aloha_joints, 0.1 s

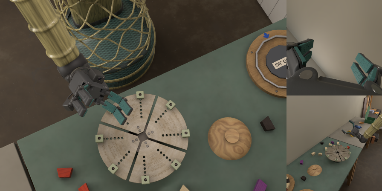R joints 155 9 1 129 -15 92 -56, 765 -221 421, 87 14 48, 28 65 -71, 112. Torso joints 587. Camera 1025 -251 1290, -29 14 -95, 42 91 0
[2.702, 0.157, 0.016, 2.252, -0.257, 1.599, -0.971, 1.00, 0.587]

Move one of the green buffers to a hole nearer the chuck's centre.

[2.705, 0.187, 0.104, 2.270, -0.064, 1.599, -0.812, 1.00, 0.587]
